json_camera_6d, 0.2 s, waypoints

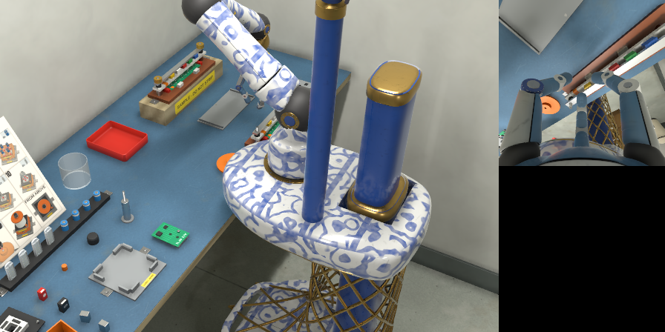R 22 -202 2057, 0 77 64, 98 13 -15, 35, tips 0 -25 147, 22 13 147, -22 12 147. Base. Camera 1275, 0 -77 -64
{"arm": {"position": [0.022, -0.202, 2.057], "rotation": [0.199, -0.627, 0.754, 0.980, 0.127, -0.153], "gripper": 0.035, "thumb": [0.000, -0.025, 0.147], "index": [0.022, 0.013, 0.147], "middle": [-0.022, 0.012, 0.147]}, "base": [0.000, 0.000, 0.000]}

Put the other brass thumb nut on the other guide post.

{"arm": {"position": [-0.013, -0.201, 2.061], "rotation": [-0.061, -0.639, 0.767, 0.998, -0.036, 0.049], "gripper": 0.035, "thumb": [0.000, -0.025, 0.147], "index": [0.022, 0.013, 0.147], "middle": [-0.022, 0.012, 0.147]}, "base": [0.000, 0.000, 0.000]}
